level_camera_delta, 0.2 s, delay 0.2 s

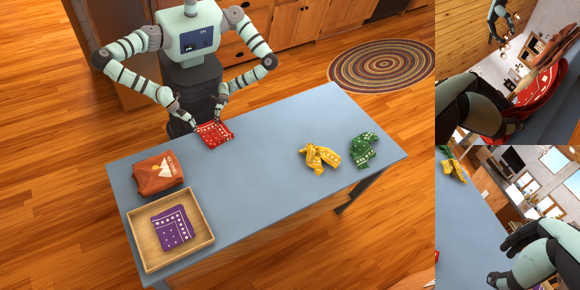R -94 1086 840, 27 94 -21, 74 -34 -59, 32, tips 12 18 104, 18 62 105, 4 62 106. L 30 1241 1016, -14 71 -69, 14 71 69, 1, tips 13 -28 105, 17 -41 105, 5 -42 106. Base. Camera 2098, 2 82 57, 100 -3 0

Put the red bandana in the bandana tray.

R500500500500500500501t500500500i500500500m500500500 L500482494500500500499t502479492i499514494m499508496 B500500500
